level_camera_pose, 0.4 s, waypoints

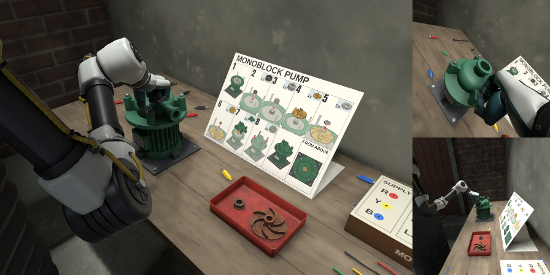R -154 400 716, 0 100 9, 35 -9 93, 1, tips 18 34 106, 18 58 108, 7 43 67, -10 40 59, -21 39 54. Base. Camera 592, -1 57 82, 100 1 0
R462600429500600509535491593001t500500500i500500500m500500500r500500500l500500500 B500500500

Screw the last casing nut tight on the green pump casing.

R461600428500600509595497530000t501507497i502491495m500501497r500501499l500501498 B500500499
